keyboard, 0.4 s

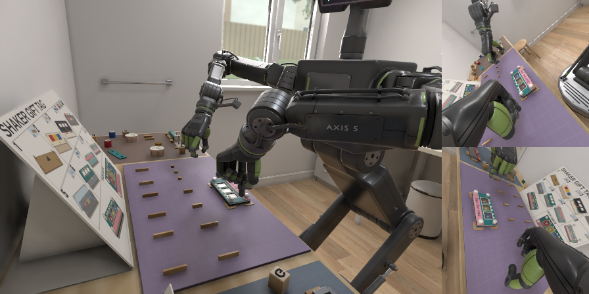R -56 286 782, -1 100 0, -36 0 -93, 26, tips 17 18 107, 17 75 108, 6 44 74, -10 40 66, -22 39 59. L 58 268 512, 0 100 0, 38 0 -93, 0, tips 21 -44 80, 17 -48 125, 6 -43 75, -10 -40 67, -22 -39 60. Base. Camera 345, 1 31 95, 100 -5 0

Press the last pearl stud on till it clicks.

esc
